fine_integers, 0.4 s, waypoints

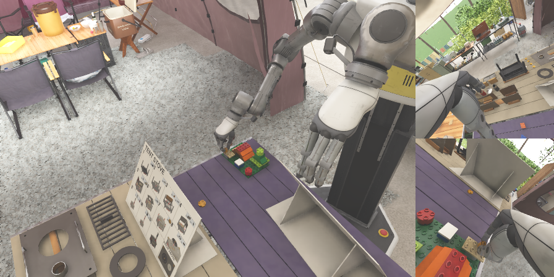R 329 -502 58, 1 0 -100, 98 -19 1, 2, tips 17 39 134, 17 65 135, 7 49 68, -11 47 60. L 659 45 623, 0 0 -100, -100 0 0, 104, tips 9 10 133, 25 -112 135, 7 -113 135, -11 -113 131. Base. Camera 1090 191 1057, -51 -54 -67, -68 73 -7
32891,-50175,5816,24171,19908,115,174,1661,3870,13402,1684,6467,13516,694,4861,6761,-1064,4700,6001,65907,4501,62294,22218,-22207,-49,10370,877,992,13309,2488,-11245,13485,650,-11257,13531,-1132,-11316,13131,0,0,0

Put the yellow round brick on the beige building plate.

32927,-50354,5640,24193,19910,108,0,1659,5455,12795,1948,4845,12922,688,4861,6749,-1063,4708,6004,65885,4493,62322,22215,-22203,-49,10370,877,992,13309,2488,-11245,13485,650,-11257,13531,-1132,-11316,13131,-11,3,0
